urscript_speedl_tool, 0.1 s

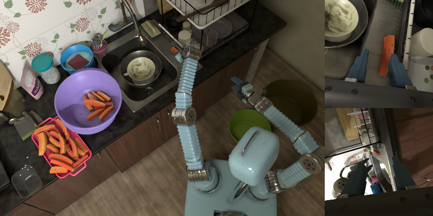R 311 1259 825, -44 36 83, 16 93 -32, 50. L 13 1288 1061, -34 71 61, 74 -20 65, 40. Camera 1370, -5 88 48, 100 6 0

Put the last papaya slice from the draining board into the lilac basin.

speedl(in_tool([0.000, 0.000, 0.000, 0.00, 0.00, 0.00]), a=5) # right
rq_move(120) # right
speedl(in_tool([-0.008, 0.044, 0.034, 0.00, 0.00, 0.00]), a=5) # left
rq_move(147) # left
